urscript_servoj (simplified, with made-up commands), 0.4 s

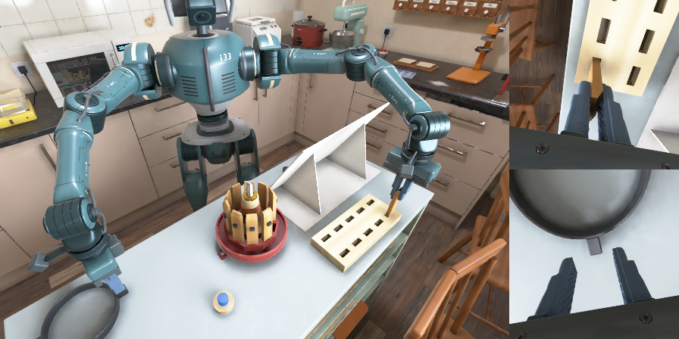R joints 92 18 -121 33 -63 76 71, 642 -265 65, 0 0 -100, -86 -50 0, 39. L joints 104 48 -122 53 -69 79 -62, 560 469 114, 0 0 -100, -88 -47 0, 10. Torso joints 457. Base. Camera 996 3 617, -77 13 -63, 18 98 -2
right: servoj([1.6135, 0.3082, -2.1047, 0.5766, -1.0970, 1.3327, 1.2433])
right: rq_move(164)
left: servoj([1.8131, 0.8446, -2.1356, 0.9240, -1.2084, 1.3726, -1.0883])
left: rq_move(232)
set_torso([0.457])
set_base([0.000, 0.000, 0.0000])

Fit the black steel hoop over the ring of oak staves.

right: servoj([1.6141, 0.3092, -2.1049, 0.5786, -1.0971, 1.3322, 1.2440])
left: servoj([1.8256, 0.8468, -2.1345, 0.9283, -1.2107, 1.3843, -1.0860])
left: rq_move(255)
